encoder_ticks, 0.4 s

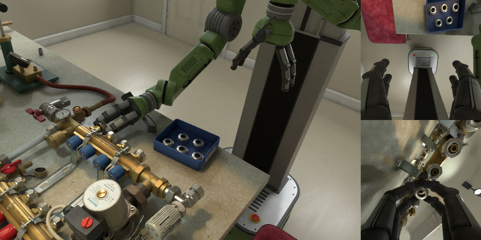R joints 6 2 0 60 -21 34 -33, 628 -232 828, 100 0 0, 0 58 82, 0, tips 19 -7 145, 18 9 145, -18 11 146, -18 -12 146. L joints -34 -56 94 78 113 156 -124, 315 41 986, 0 0 -100, 0 -100 0, 126, tips 18 74 147, 18 -74 147, -18 -74 147, -18 74 147. Torso joints 756. Camera 1016 292 1338, -65 -46 -60, -63 77 9
2119,2072,2043,2728,1809,2431,1673,0,19,-7,145,18,9,145,-18,11,146,-18,-12,146,1665,1409,3114,2939,3332,3826,643,126,18,74,147,18,-74,147,-18,-74,147,-18,74,147,756

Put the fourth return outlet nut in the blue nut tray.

2121,2060,2045,2740,1806,2430,1677,0,18,-4,143,19,3,142,-17,0,141,-17,2,140,1664,1409,3114,2940,3332,3826,643,126,18,74,147,18,-74,147,-18,-74,147,-18,74,147,756
